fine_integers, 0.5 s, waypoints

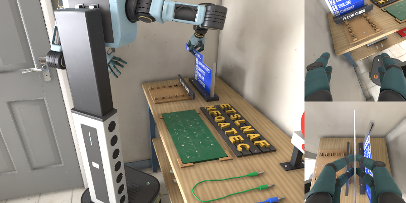R 508 -277 268, 43 37 -82, 66 -76 0, 0, tips 19 -7 130, 19 6 130, -19 7 130, -19 -7 131. L 311 144 158, 35 -63 -69, -93 -33 -17, 112, tips 19 66 131, 19 -66 131, -19 -66 131, -19 66 131. Base. Camera -860 -815 675, 76 47 -45, 51 -86 -5
50769,-27662,26841,-26361,-9842,-8250,0,1858,-713,12972,1857,609,13047,-1857,655,13047,-1857,-657,13128,31076,14382,15780,20909,-15975,10295,11170,1857,6611,13104,1857,-6613,13101,-1857,-6614,13101,-1857,6615,13100,0,0,0

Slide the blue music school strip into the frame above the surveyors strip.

55192,-32723,27194,-26293,-9870,-8317,70,1858,646,12272,1857,-1561,11742,-1857,-1539,11795,-1857,1810,11661,31101,14369,15771,20919,-15821,10424,11170,1857,6612,13103,1857,-6616,13100,-1857,-6616,13100,-1857,6616,13100,63,4,8
